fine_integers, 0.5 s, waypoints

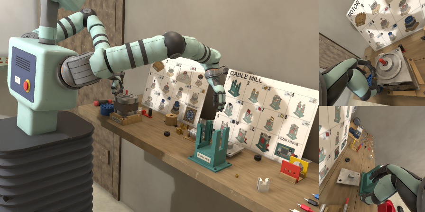R 544 -438 177, 0 0 -100, -46 -89 0, 42, tips 13 12 104, 17 66 105, 3 66 105. L 387 46 126, 0 0 -100, -82 -58 0, 0, tips 15 -28 90, 22 -45 91, 6 -38 53. Base. Camera -532 -1280 612, 64 70 -32, 75 -66 6
54364,-43757,17658,-30495,7420,-49,4152,1260,1202,10425,1742,6643,10534,321,6585,10530,38708,4634,12611,-27865,14426,51,28,1516,-2850,8970,2188,-4483,9136,559,-3794,5292,0,0,0

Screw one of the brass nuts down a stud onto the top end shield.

54374,-43798,17642,-30501,7421,-59,4120,1250,1209,10423,1738,6625,10532,318,6652,10544,38835,4423,12604,-15693,27257,52,0,1589,-3898,8579,1761,-3729,8712,559,-3744,5358,-9,11,0
